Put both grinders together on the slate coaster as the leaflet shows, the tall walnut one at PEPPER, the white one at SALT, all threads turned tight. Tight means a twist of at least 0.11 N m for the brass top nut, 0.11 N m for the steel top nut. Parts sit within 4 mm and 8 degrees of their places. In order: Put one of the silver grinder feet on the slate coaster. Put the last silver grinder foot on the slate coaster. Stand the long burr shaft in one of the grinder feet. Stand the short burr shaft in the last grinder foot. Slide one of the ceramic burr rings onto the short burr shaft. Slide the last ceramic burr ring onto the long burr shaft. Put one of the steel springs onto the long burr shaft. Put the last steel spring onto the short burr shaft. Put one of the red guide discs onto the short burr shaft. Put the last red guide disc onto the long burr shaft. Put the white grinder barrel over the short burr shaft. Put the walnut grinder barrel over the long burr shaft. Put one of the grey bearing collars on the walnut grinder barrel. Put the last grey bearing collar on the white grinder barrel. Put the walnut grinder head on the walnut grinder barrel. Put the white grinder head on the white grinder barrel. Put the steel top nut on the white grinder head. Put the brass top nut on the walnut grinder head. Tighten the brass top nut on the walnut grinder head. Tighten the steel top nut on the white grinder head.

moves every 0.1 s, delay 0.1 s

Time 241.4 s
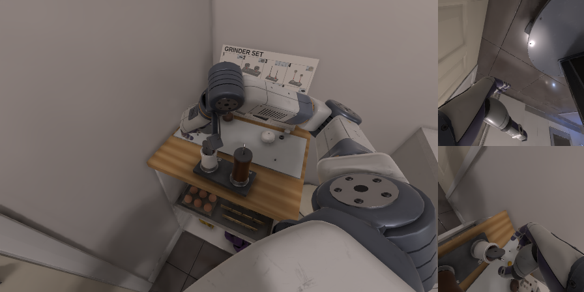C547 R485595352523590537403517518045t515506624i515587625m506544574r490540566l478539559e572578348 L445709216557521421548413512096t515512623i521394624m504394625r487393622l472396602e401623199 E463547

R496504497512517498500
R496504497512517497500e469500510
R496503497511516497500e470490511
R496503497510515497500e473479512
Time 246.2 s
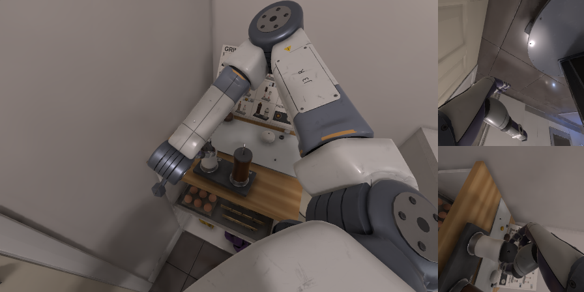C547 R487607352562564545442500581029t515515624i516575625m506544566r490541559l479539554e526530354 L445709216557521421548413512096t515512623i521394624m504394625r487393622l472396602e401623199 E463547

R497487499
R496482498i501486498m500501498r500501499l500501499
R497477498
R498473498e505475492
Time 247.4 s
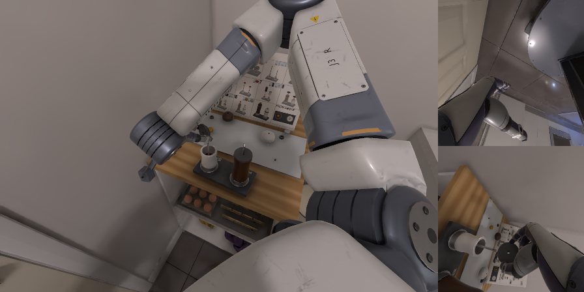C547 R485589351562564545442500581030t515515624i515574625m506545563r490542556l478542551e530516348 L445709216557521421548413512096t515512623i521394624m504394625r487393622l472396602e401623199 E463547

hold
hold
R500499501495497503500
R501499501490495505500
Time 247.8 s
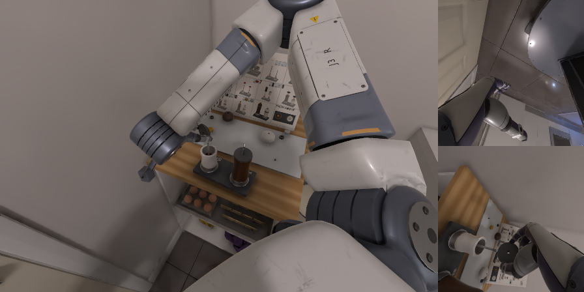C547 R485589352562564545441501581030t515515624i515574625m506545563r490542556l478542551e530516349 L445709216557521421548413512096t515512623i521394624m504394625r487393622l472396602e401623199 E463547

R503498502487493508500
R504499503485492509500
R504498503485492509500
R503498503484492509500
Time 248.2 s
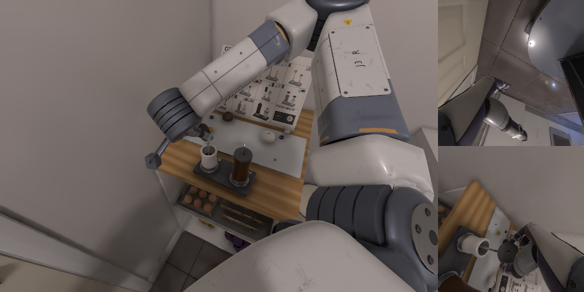C547 R485589352550578537433509574030t515515624i515574625m506545563r490542556l478542551e545518350 L444709216557521421548413512096t515512623i521394624m504394625r487393622l472396602e400623199 E463547

R503499502484492509500
R503499503484492510500
R503499503484492509500
R503499504484492509500e537516491
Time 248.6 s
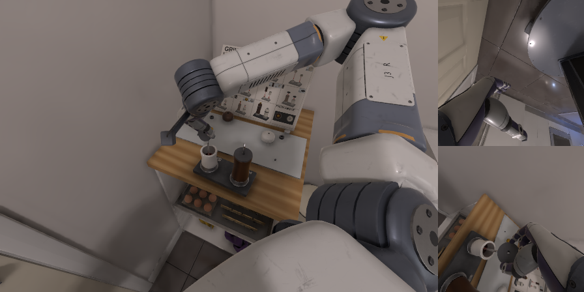C547 R486589353536590523424515563030t515515624i515574625m506545563r490542556l478542551e564525349 L445709216557521421548413512096t515512623i521394624m504394625r487393622l472396602e401623199 E463547

R503500504484492509500
R503499504484492510500
R503500503484493510500
R503500504484493509500
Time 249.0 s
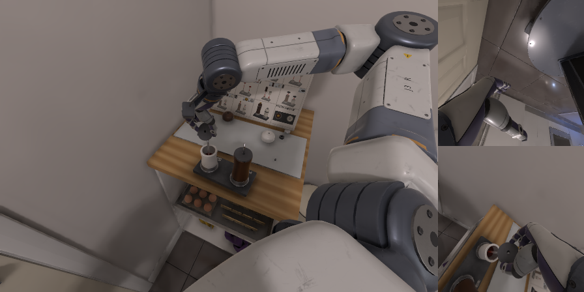C547 R487589353523597505415517550030t515515624i515574625m506545563r490542556l478542551e578532346 L445708216557521421548413512096t515512623i521394624m504394625r487393622l472396602e401623199 E463547

R502500504484492509500
R502500504484492509500
R503501503484492509500
R503501503484492509500
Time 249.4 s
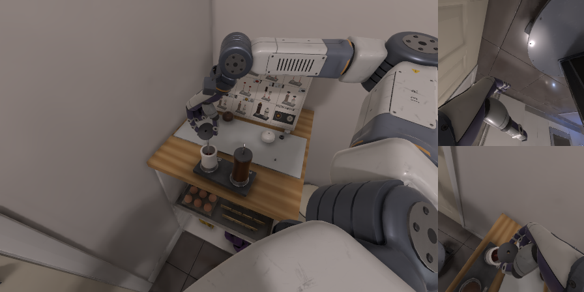C547 R487589354513598487409517538030t515515624i515574625m506545563r490542556l478542551e586539343 L445708216557521421548413512096t515512623i521394624m504394625r487393622l472396602e401623199 E463547

R503501504484492509500
R502501504484492509500
R502503504484492509500
R501506503485493509500
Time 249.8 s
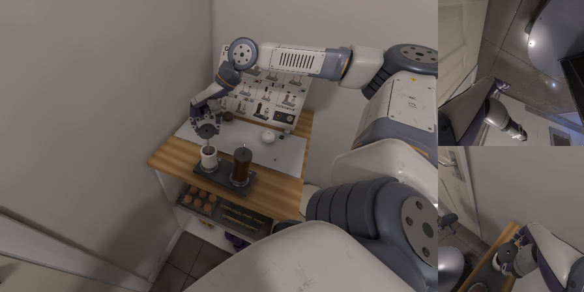C547 R488590354502593463403511522030t515515624i515574625m506545563r490542556l478542551e588543342 L445708216557521421548413512096t515512623i521394624m504394625r487393622l472396602e401623199 E463547

R501508503486494508500
R501509502487494508500
R500509501488494507500e493503505
R500508501490495505500
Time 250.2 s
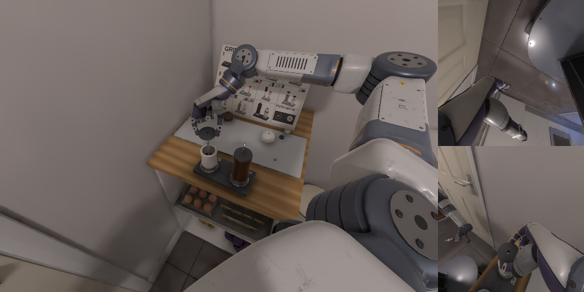C547 R488592355496584446401503512030t515515624i515574625m506545563r490542556l478542551e587547343 L445708216557521421548413512096t515512623i521394624m504394625r487393622l472396602e401623199 E463547

R500505501494497503500
hold
hold
hold
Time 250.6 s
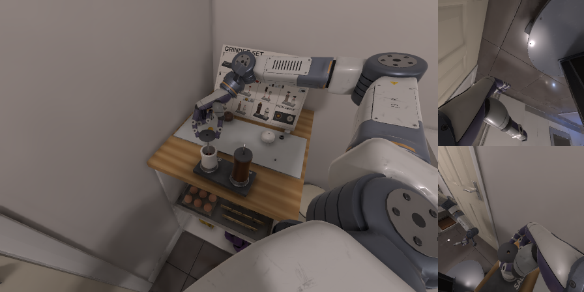C547 R488594355495580440400500508030t515515624i515574625m506545563r490542556l478542551e585548344 L445709216557521421548413512096t515512623i521394624m504394625r487393622l472396602e401623199 E463547

hold
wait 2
R500501500
R501502499
R501503499
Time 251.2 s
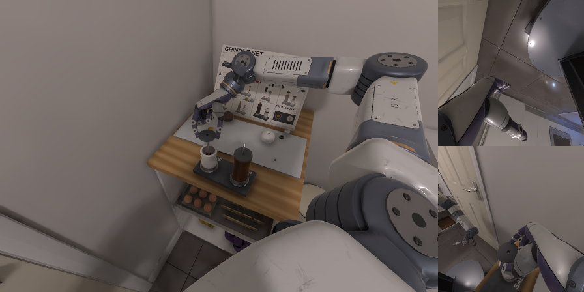C547 R488594355495580440400500508030t515515624i515574625m506545563r490542556l478542551e585548345 L445709216557521421548413512096t515512623i521394624m504394625r487393622l472396602e401623199 E463547

hold
R500502500
R500502500
R500502500
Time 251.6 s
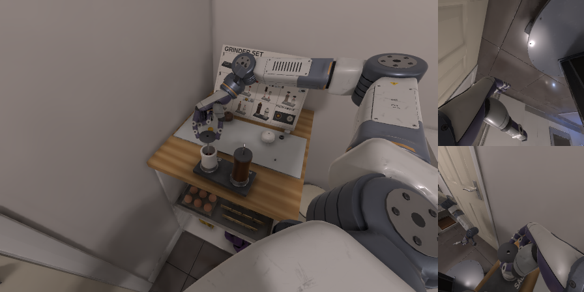C547 R488595355495580440400500508030t515515624i515574625m506545563r490542556l478542551e585548344 L445709216557521421548413512096t515512623i521394624m504394625r487393622l472396602e401623199 E463547

R500502500
R500502500
R500502500
R500502500
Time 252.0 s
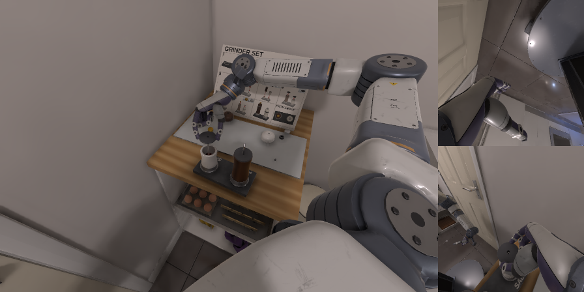C547 R488596355495580440400500508030t515515624i515574625m506545563r490542556l478542551e585548344 L445709216557521421548413512096t515512623i521394624m504394625r487393622l472396602e401623199 E463547

hold
R500502500
R500502500
R500502500
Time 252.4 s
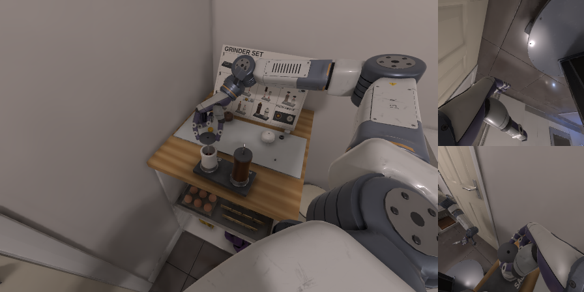C547 R488597355495580440400500508030t515515624i515574625m506545563r490542556l478542551e585548345 L445709216557521421548413512096t515512623i521394624m504394625r487393622l472396602e401623199 E463547

R500502500
R500503500
R500503500
R500503500
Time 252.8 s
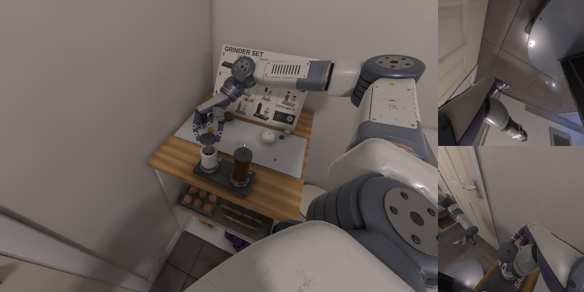C547 R488598355495580440400500508030t515515624i515574625m506545563r490542556l478542551e585549345 L445709216557521421548413512096t515512623i521394624m504394625r487393622l472396602e401623199 E463547

hold
hold
hold
R500512500
R500523500
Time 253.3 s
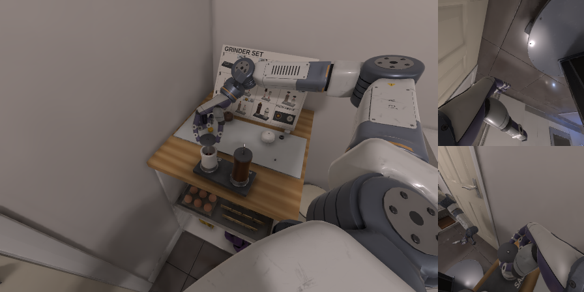C547 R488599355495580440400500508030t515515624i515574625m506545563r490542556l478542551e585549345 L445709216557521421548413512096t515512623i521394624m504394625r487393622l472396602e401623199 E463547

R500526500
R499520500
R500514500
R500509500
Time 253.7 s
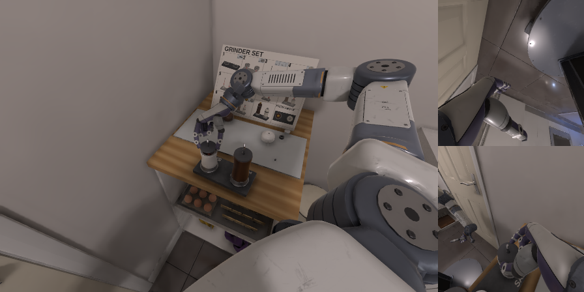C547 R488607354495580440400500508030t515515624i515574625m506545563r490542556l478542551e584551345 L445709216557521421548413512096t515512623i521394624m504394625r487393622l472396602e401623199 E463547

R500505500
hold
R501503501
hold
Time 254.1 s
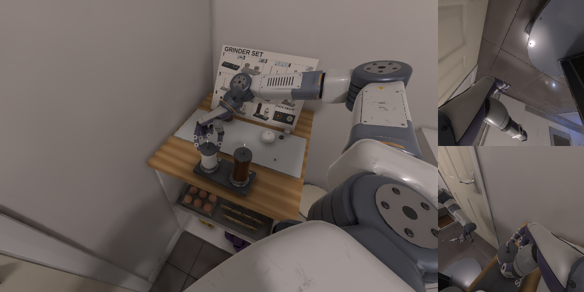C547 R488609355495580440400500508029t516515624i515573625m506545563r490542556l478542551e583552346 L444709216557521421548413512096t515512623i521394624m504394625r487393622l472396602e401623200 E463547

hold
R500500500
hold
hold
hold
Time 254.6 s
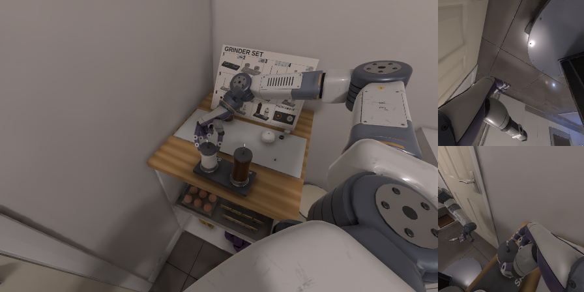C547 R488609355495580440400500508029t516515624i515573625m506545563r490542556l478542551e583552346 L445709216557521421548413512096t515512623i521394624m504394625r487393622l472396602e401623199 E463547

R500500500
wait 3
Rt499510499i501491499
Rt500503500i500497500
Rt500499500i500501500
Rt500497500i500503500
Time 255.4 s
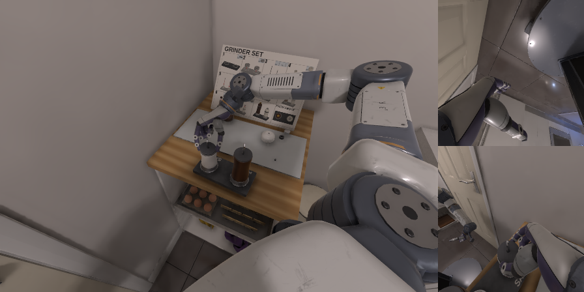C547 R488609355495580440400500508030t516515624i515574625m506545563r490542556l478542551e583552346 L445709216557521421548413512096t515512623i521394624m504394625r487393622l472396602e401623199 E463547

Rt500495500i500506500m500500501
Rt499489500i500514500m500499505r500498503l500500503
Rt499492500i500512500m500498507r500498506l501498505
Rt499496500i500507500m500498508l501498506
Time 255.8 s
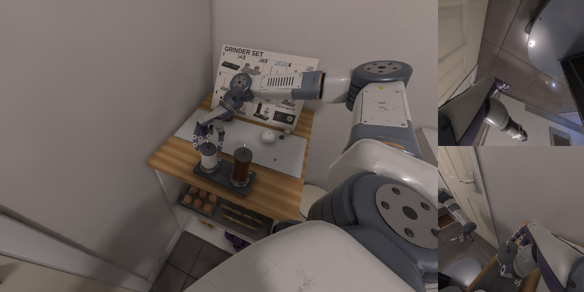C547 R488609355495580440400500508043t516507625i515584625m506544566r490541558l478542552e583552346 L445709216557521421548413512096t515512623i521394624m504394625r487393622l472396602e401623199 E463547

Rm500500506l500499503
Rm500501504r500500502l500500502
Rt500501500r500500502l500500502
hold
